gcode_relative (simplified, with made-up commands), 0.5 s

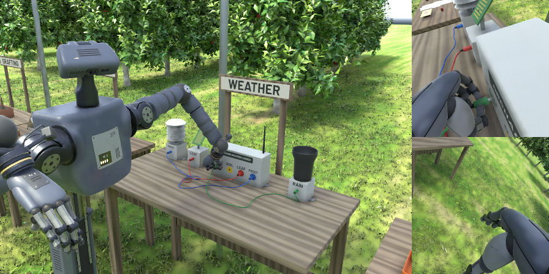R 374 -438 399, 0 0 -100, 100 0 0, 96, tips 15 -12 123, 21 106 124, 4 106 125, -13 107 122, -28 104 102. L 176 719 39, 15 39 -91, 98 -16 9, 1, tips 17 -35 105, 19 -57 108, 7 -45 63, -10 -43 56, -22 -41 51. Base. Camera 914 -845 807, -43 84 -32, 89 46 0

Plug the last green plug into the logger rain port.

T2 G91 G1 X2.0 Y11.4 Z-0.1 A0.0 B0.0 C0.0 S0.0
T2 M100 (thumb) 1.0 -5.6 -5.3
T2 M100 (index) 1.7 5.9 -6.0
T2 M100 (ring) 0.5 -0.9 -1.0
